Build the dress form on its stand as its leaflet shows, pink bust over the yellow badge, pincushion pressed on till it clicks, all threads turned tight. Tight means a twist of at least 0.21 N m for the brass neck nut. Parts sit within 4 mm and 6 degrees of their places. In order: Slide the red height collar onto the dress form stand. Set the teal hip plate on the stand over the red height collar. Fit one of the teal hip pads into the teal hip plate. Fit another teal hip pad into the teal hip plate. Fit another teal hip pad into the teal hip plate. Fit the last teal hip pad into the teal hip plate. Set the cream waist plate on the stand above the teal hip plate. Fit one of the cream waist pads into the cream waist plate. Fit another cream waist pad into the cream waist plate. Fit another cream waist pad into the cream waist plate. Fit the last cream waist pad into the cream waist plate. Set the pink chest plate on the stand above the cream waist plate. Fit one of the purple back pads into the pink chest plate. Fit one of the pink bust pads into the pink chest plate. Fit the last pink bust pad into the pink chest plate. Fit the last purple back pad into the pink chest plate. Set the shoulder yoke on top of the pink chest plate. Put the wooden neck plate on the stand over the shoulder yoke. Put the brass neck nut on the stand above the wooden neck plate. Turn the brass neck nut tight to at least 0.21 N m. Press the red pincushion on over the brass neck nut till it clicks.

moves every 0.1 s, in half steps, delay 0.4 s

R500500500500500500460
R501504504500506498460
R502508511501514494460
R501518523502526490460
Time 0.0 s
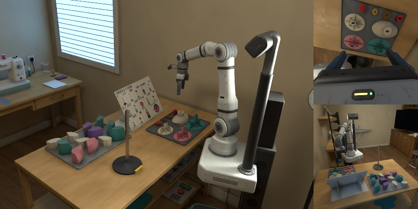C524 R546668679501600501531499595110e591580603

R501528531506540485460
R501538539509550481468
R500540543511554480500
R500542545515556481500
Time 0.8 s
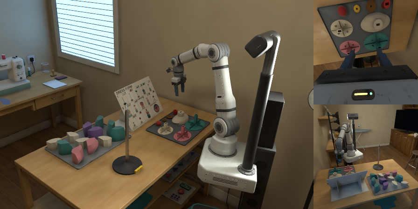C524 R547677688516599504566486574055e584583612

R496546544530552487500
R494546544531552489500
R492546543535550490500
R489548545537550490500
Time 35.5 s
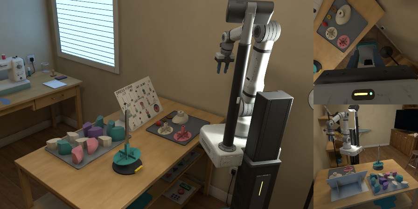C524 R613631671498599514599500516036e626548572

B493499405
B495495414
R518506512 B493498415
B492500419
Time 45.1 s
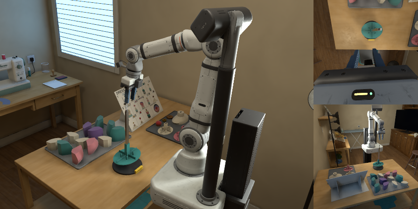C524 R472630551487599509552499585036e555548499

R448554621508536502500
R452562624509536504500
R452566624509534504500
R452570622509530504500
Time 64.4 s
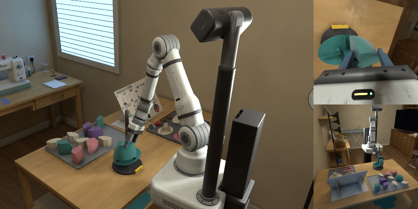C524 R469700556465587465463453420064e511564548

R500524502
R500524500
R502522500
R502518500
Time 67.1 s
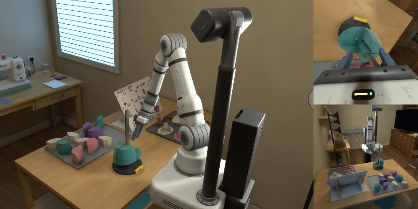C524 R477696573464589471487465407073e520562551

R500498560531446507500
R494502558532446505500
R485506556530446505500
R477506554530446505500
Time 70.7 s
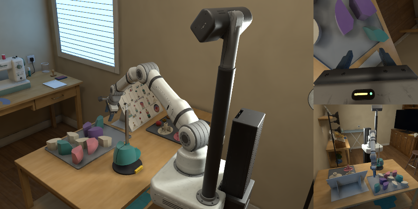C524 R425707658469591529454459579073e490607578

R469528519514476493500
R477530517509488498500
R489522510504496499500
hold
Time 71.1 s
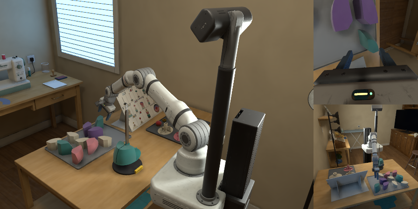C524 R417709662467588534429453552073e486612578

R500498500
hold
hold
R495514505
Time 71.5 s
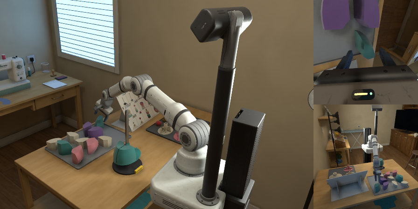C524 R412714666466587536421453540073e484621580

R491528512
R485544519
R483546521
R484542517
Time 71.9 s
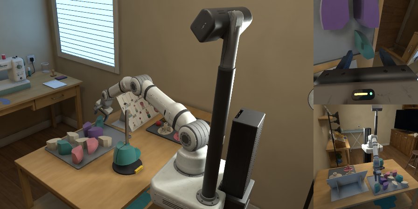C524 R412714666466587536421453540073e484621580

R487532513
R492518508
hold
hold
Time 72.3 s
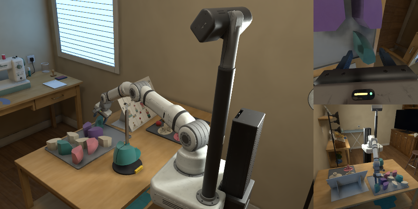C524 R408723669466587536421453540073e482636582

hold
hold
R500500500500500500493
hold
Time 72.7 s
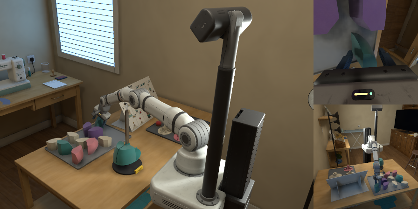C524 R407726671466587536421453540073e481641582

hold
R500498500500500500493
hold
R502498500500500500493
hold
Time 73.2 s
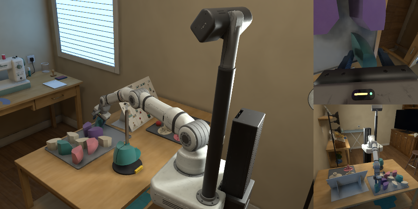C524 R407726671466587536421453540066e481641582

R500500500500500500493
hold
R500500498500500500493
hold
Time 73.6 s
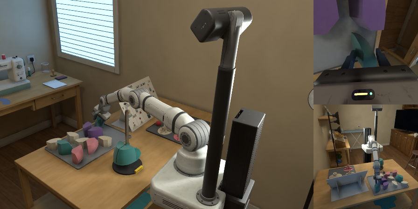C524 R407726671466587536421453540053e481641582

hold
hold
hold
hold
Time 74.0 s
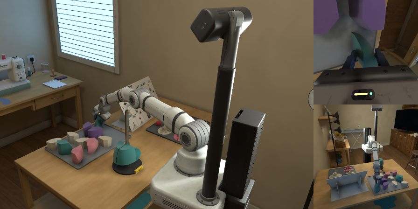C524 R407726671466587537421453540051e481641582

hold
R500498500
R500478500
R500456498498502501500
R508442494493510502500
R518444484487520503500
R529448472479534503500
R538450460472546504500
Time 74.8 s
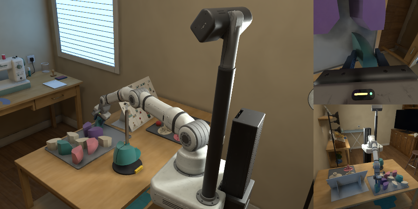C524 R407725671467587536421453540050e481639582

R546450453470554503500
R549450448468556503500
R552454445469558501500
R555460443471558499500
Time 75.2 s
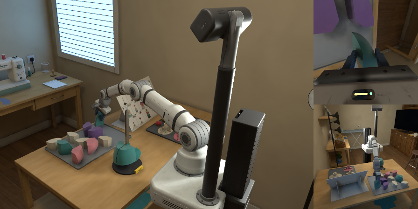C524 R410714668469589533429455554050e483627581

R557470442474558498500
R557476442474560496500
R557484442475560494500
R555490443477562494500
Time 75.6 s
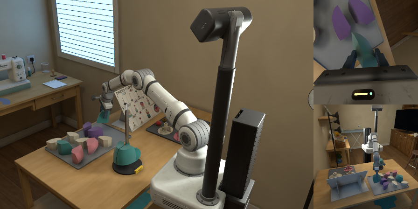C524 R421703656479595523462470587050e487607576

R555498443479562493500
R555504443480562489500
R554508445480560487500
R552510447482560488500
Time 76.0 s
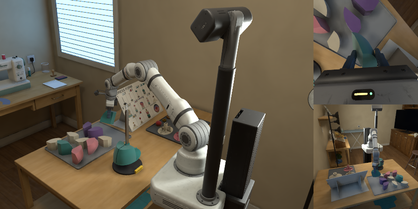C524 R431699646488598515496485599050e490599573

R552512447485562486500
R552510445487562485500
R552508445488562481500
R554506445490560481500
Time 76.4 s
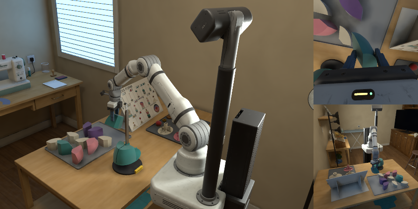C524 R443700633499600503542498591050e493591570

R554504445491560479500
R555502443493560478500
R555500443493560476500
R555498441496560474500
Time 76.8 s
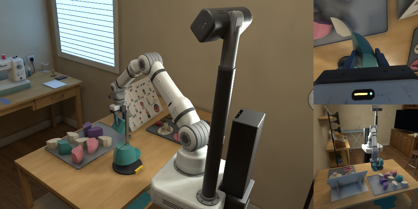C524 R454702622509599493577498564050e495588568

R555498441498560473500
R555496441499558471500
R555494443501556469500
R555492443501556469500
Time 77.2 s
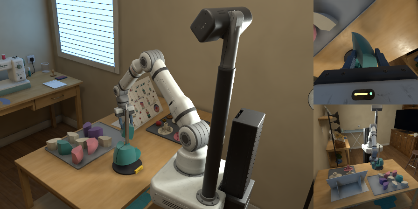C524 R464703612518597484594488533050e497585566

R547492441503552472500
R538492437502544474500
R515498428503530480500
R495500419501516488500
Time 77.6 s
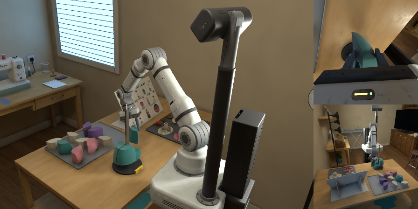C524 R475702600528593474595470493050e498582564

R487502427
R488502446500502498500
R494502472
hold
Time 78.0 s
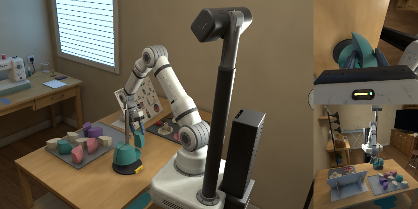C524 R482701588534588467582455464050e499578561

R498500500
hold
hold
R494502499501502504500
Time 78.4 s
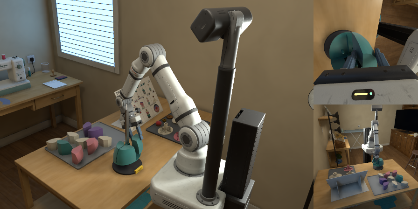C524 R480702576536587466579453462050e497576556

R488506499501506506500
R488512499501506504500
R492518500501504504500
R496522499
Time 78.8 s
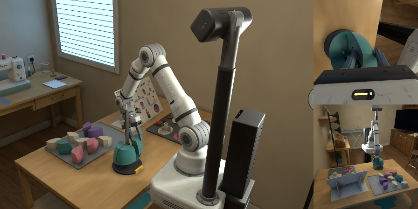C524 R480702576535587466579453462050e497576556

R500522500
R500522500
R500522500
hold
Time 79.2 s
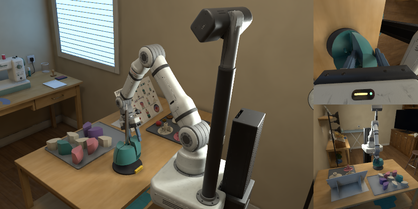C524 R478704576531589466580456459050e496577557

R500504500
hold
hold
R500500500500500500516
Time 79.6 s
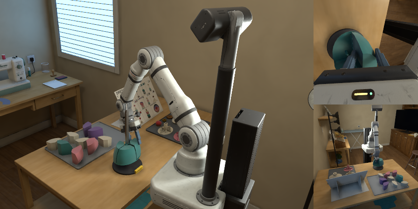C524 R478709576531589466580456459050e494580558

hold
hold
hold
hold
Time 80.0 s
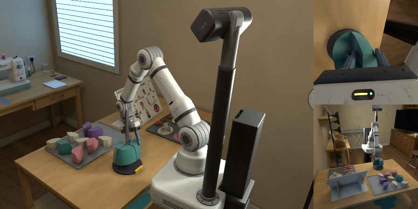C524 R478710576531589466580456459050e494580559

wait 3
R497490503
R491472510
R476458523502504499500
R457454533506508499500
R430468543512516501500
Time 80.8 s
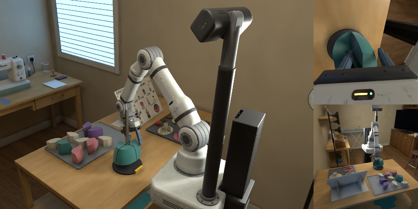C524 R478710576531589466580456459066e494580559

R402492551520526501500
R381510552526534502500
R369514549528536505500
R367512542525538506500
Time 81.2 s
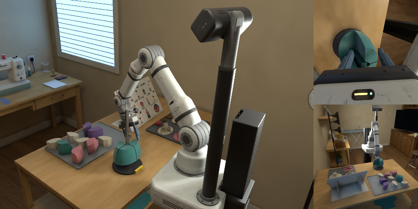C524 R473703580530589467579457456066e495578557

R364510537524540510500
R361508533524542512500
R361504524521544513500
R360502516519544515500
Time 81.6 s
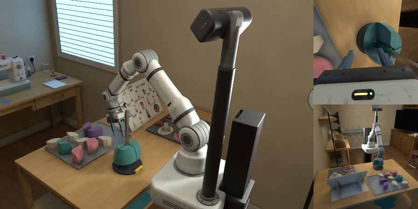C524 R451702590523594476568467434066e488584557

R357500511517544516500
R355496502514544520500
R355494494513546522500
R365496486511544523500
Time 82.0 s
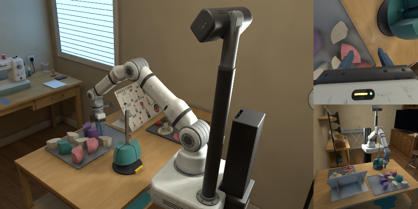C524 R423704597511598487547483413066e477595557

R377504481507540522500
R405514484502532517500
R443526490502518511500
R474528496501508506500
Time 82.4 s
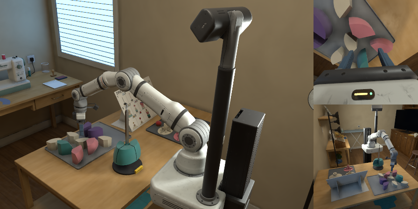C524 R391703597494600497515498401066e466610553

hold
hold
R500498500
hold
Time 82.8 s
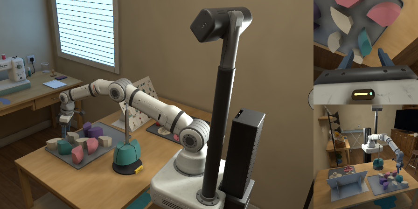C524 R375705594485599500498500400066e461618551

R500502500
R498516501
R494532501
R492548500
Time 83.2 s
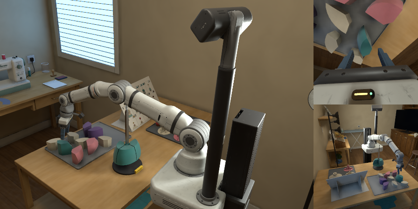C524 R374707594484599501496500400066e460620551

R492552498
R492546498
R494536501
R496522501
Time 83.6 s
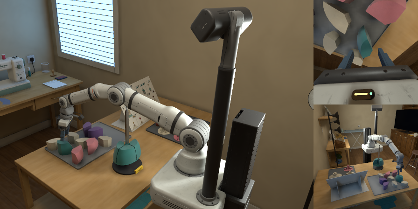C524 R373712594484599501497500400066e460623551

hold
hold
R500498498
hold
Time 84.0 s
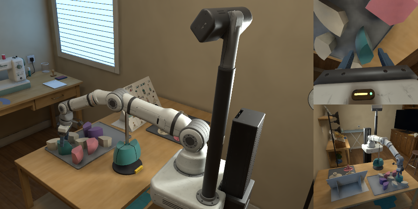C524 R372721594484599501497500400066e458631552

R500500500500500500493
hold
hold
R500498500500500500493
hold
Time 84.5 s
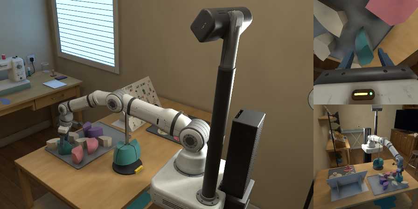C524 R371721594484599501497500400066e458632552

R500500498500500500493
hold
R500500498500500500493
hold
